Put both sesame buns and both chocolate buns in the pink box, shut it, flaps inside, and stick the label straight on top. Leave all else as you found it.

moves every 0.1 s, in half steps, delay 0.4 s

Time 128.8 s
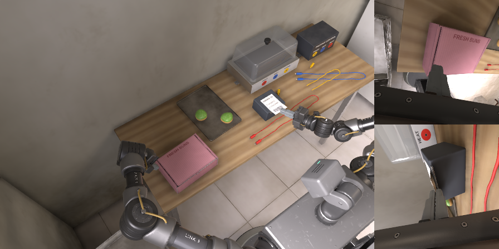C557 R599819475427524565513597479000e706773432 L450798392534591521573460555000e450727318

R499428502478498485500
R499428504477500483500
R500424502475500482500
R504442501480502485500
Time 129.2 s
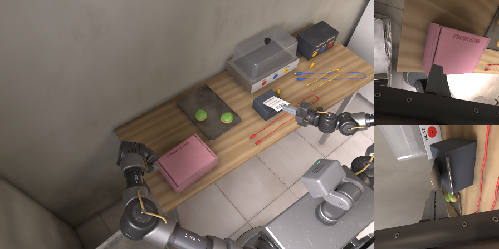C557 R599808473428530563517595473000e711766428 L450797392534591521573460555000e450727318

R504470501
hold
hold
L500498500
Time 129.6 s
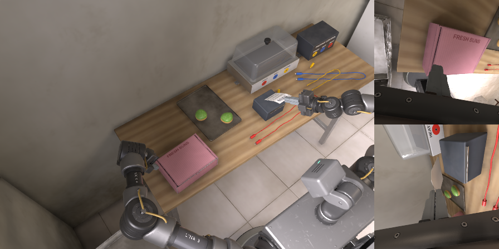C557 R599793474431546556526588460000e710759429 L450798392534592521573460555000e450727318

hold
hold
R498502500
R499502502
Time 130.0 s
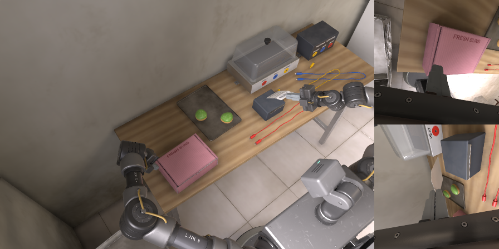C557 R600789474434551555528585456000e708757431 L450798392534592521573460555000e450727318

R500502502
hold
hold
R493500496
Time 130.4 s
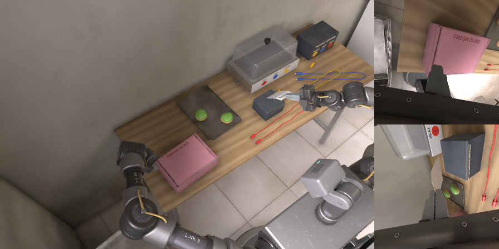C557 R599789474434551555529585456000e708757431 L450797392534591521573460555000e450727318

R462500479498498499500e463482532
R426502459495498497500e423466561
R404502448492498494500
R401502445492498494500
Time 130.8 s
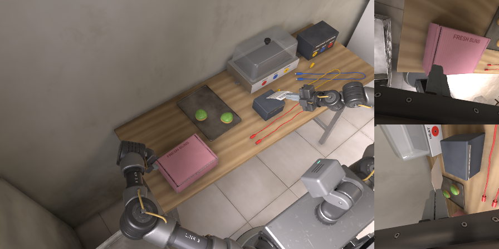C557 R599789474434551555529585456000e708757431 L450797392534592521573460555000e450727318

R403500444492496494500
R406502446495496495500
R406502446495498495500e351440538
R404502446493498496500e353440523
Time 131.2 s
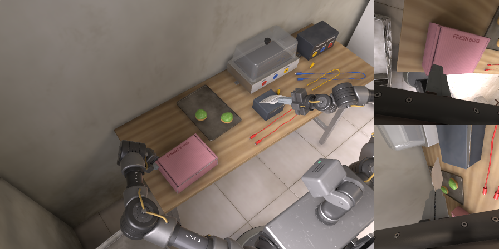C557 R587790468434554552531583453000e695751441 L450797392534592521573460555000e450727318

R401500445493498496500
R403502444493498496500
R405502444495498495500e362448486
R406500446495498497500e371442471
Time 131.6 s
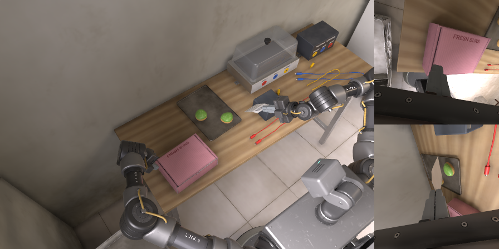C557 R568790457435559548535580450000e667741452 L450797392534592521573460555000e450727318

R404498446495498497500e378452465
R404500446e383472464
R404502446497498497500
R406502446497498497500
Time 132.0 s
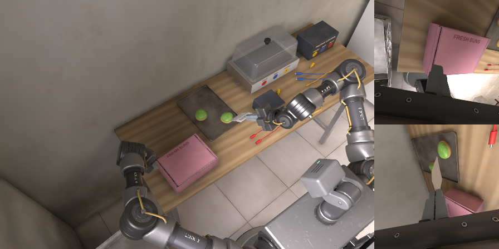C557 R548790446436563545538576447000e638731452 L450798392534592521573460555000e450727318

R406500448
R406500446498498500500
R404500446498498500500e410502447
R404500446498498499500
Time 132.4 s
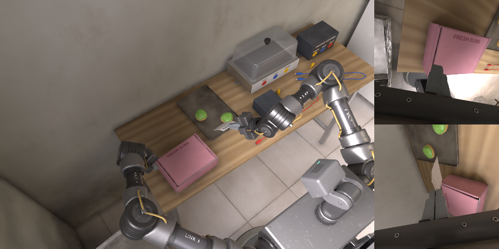C557 R529791435437565542540574446000e614724445 L450798392534592521573460555000e450727318

R404500446
R404500446
R406500446498500500500
R411498450e436508434
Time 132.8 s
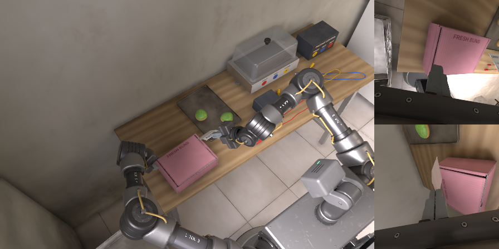C557 R509791425438567541541572445000e594724436 L450797392534592521573460555000e450727318

R442498467
R476498488500498500500
hold
hold
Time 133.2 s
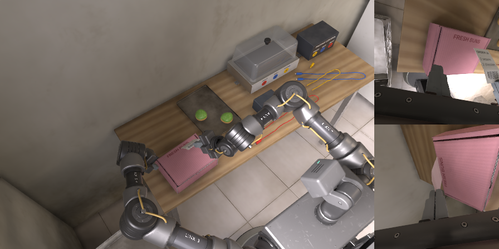C557 R490791414438568540542571444000e578726423 L450798392534592521573460555000e450727318

hold
hold
R500520500 L523518525
R502540501 L548536552
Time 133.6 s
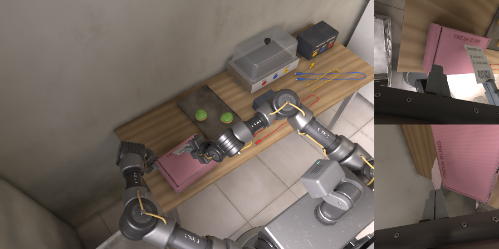C557 R482791409438568539543571444000e572727417 L450798392534591521573460555000e450727318

R504552501 L563546569500500500500
R506548500 L560544567
R511542487 L558538559
R515536478 L559534553
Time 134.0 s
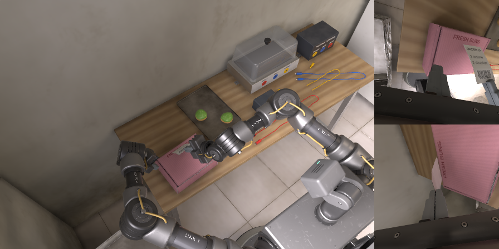C557 R482792409438568539543571444000e572727417 L451798393534591522573460555000e451727319

R517536477 L554530548
R516538481 L550530543
R513540484 L540526535
R509540487 L534524527
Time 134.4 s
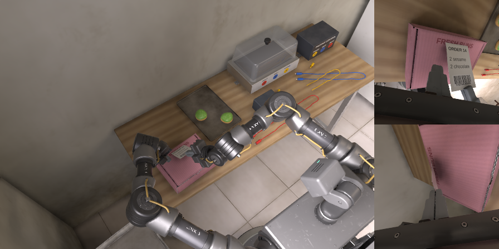C557 R483802409438568539543571444000e571734419 L464807407534592521573460555000e453733330

R508538490500502500500e490516492 L523522519
R508534490e492514494 L515522511
R506524492 L508524506
R503514495500500500510 L503526503
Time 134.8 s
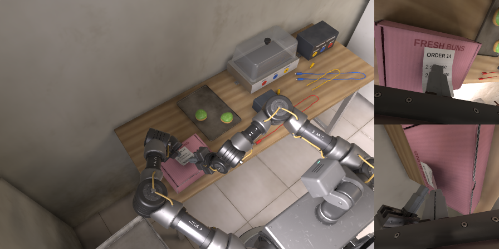C557 R486809405438568539543571444000e569738418 L474813415534592521573460555000e456738338

R501506498500500498508 L500518502
L500508500
hold
R499500502498500500507
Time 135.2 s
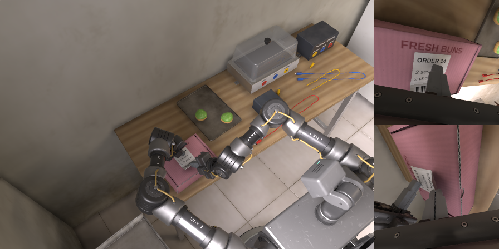C557 R488816403438568539542571444000e567741417 L477818418534591522573460555000e457741341

hold
hold
R500500500
R502498500
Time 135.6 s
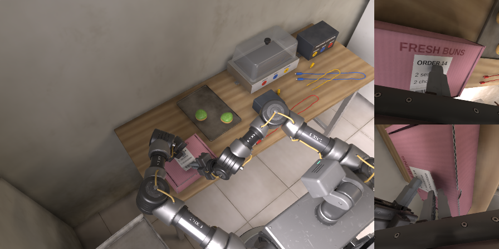C557 R488817403438568540542571444006e567742417 L477820419534591522573460555000e457742341

R509488494
R516480490
R521474486
R522476488
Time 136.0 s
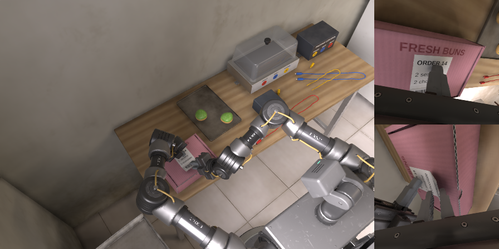C557 R488817403438568539542571443013e567742417 L477820418534591522573460555000e457742341

R515484492
hold
hold
hold
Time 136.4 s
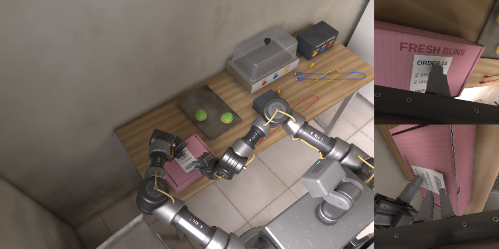C557 R490813401438568539542571443013e568739417 L477820418534591522573459555000e457742341

hold
hold
hold
R502500501
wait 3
R525484508500496498506 L500486498
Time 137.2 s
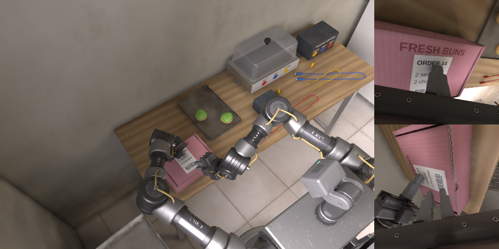C557 R492811400438568539542571443013e568737417 L477820418534591522573460555000e457742341

R551470516497492495515e545462538 L505472495e500476492
R574456522494490493500e568432547 L520474474e487478474
R581454525492490494519e576432549 L538494455e477492458
R574460531492488492500e582454555 L531516459
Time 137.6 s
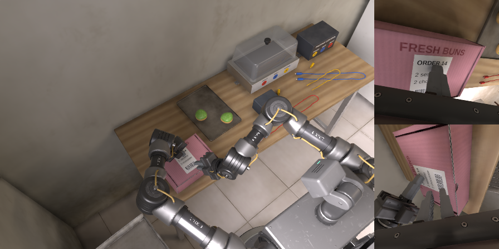C557 R493811400438568539542571443013e568737417 L477820418534591522573460555000e457742341

R561474536492488492508e584480561 L512526481
R554480542492488492500 L501508498
R557480545492488492509 L503482497
R560478540492488492500 L522476474
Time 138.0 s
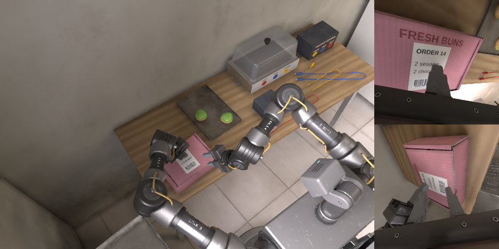C557 R505804404438572533548567444036e580727425 L481817414534591522573460555000e455739337

R559476537492490494508 L537492451
R557478539492490492500 L530518457
R554480540492490492507 L511526479
R554482542492490492500e585498526 L499494496
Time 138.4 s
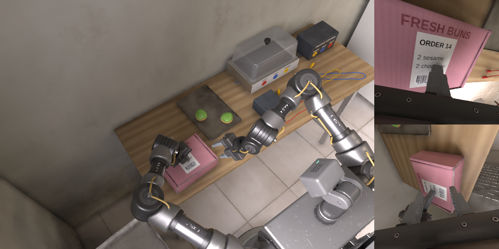C557 R517799412440577524556561445053e597724437 L483818411534591522573460555000e454740334

R549484537494490493500e575496518 L498454499
R532486521 L499452496
L499478494
R500500498
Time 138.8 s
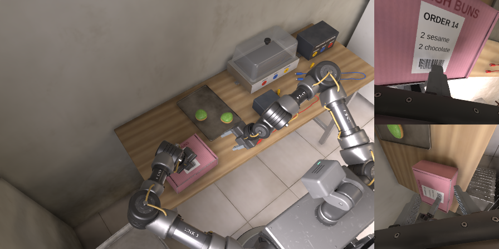C557 R529794420443581515563555446068e615724446 L488820404534591522573460555000e451741329

hold
hold
hold
R502498500 L504498499
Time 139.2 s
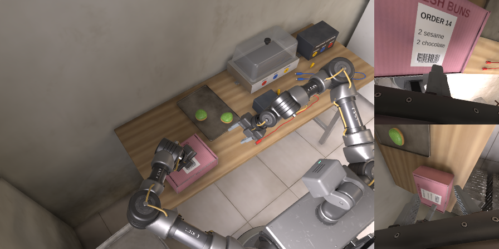C557 R536792424445583511567552447068e625724448 L488813404534591522573460555000e451738328

R502498500 L504498501
hold
hold
hold
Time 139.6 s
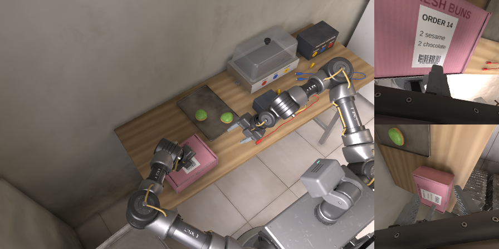C557 R535792425445583511567552447068e625724448 L487813404534591522573460555000e451738328

L472480478503498503514
L444460457506498509527
L426446443507496511500
L427446440507498513533
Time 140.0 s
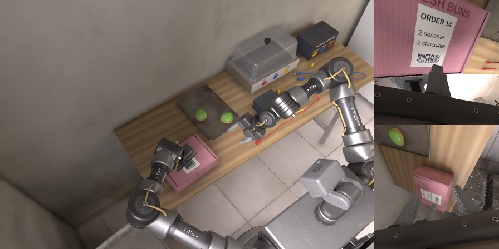C557 R536792425445583511567552447068e625724448 L488813404534591522573460555000e451738328

L427448442507498513500e488468421
L428448444507498513518e492470421
L428446444507496511500e495474425
L427448442505496511514
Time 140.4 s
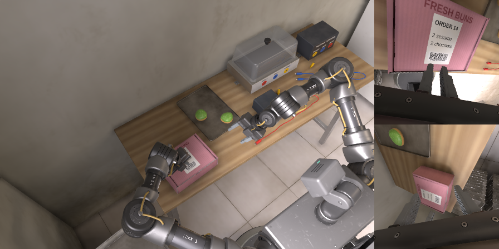C557 R536792425445583511567552447068e625724448 L479806397530592525574461555022e448734318

L427446442505498511500
L433452447505498511500
L456468466504498507500
L482488486
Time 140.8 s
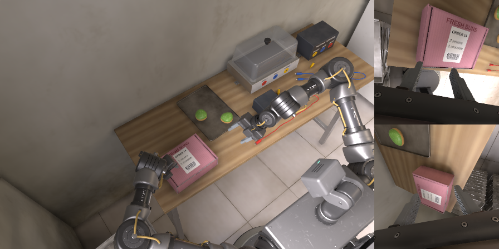C557 R536792425445583511567552447068e625724448 L464796386521593531576464554054e446729302

hold
hold
hold
hold
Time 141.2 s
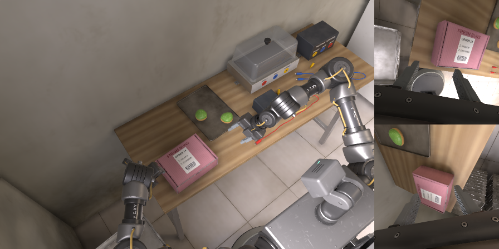C557 R536792424445583511567552447068e625723448 L451786376515593535577467554068e446726290

hold
L498500500
L498500500
hold
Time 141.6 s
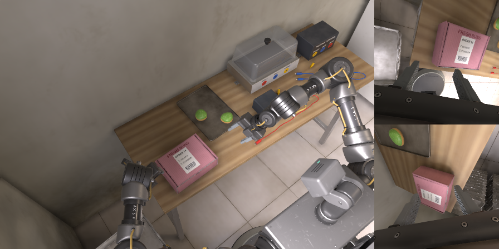C557 R536792425445583511567552447068e625723448 L451786376514593534577468554068e446726290

hold
hold
hold
L500500500
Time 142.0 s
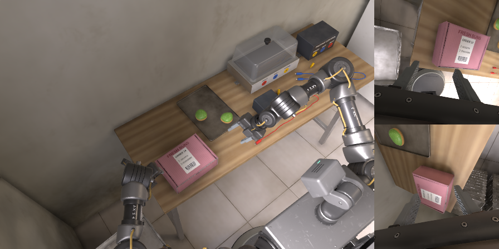C557 R536792425445583511567552447068e625723448 L451786376514593534577468555068e446726290

hold
hold
hold
hold
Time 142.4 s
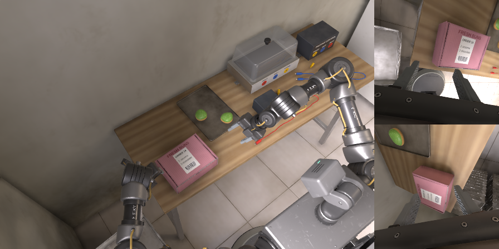C557 R536792425445583511567552447068e625723448 L451786375514593534577468555068e446726290

hold
hold
hold
hold
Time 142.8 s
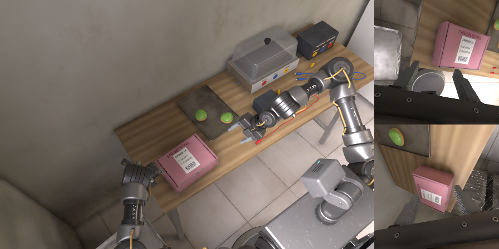C557 R536792425445583511567552447068e625723448 L451787375514593534577468554068e446726290

done
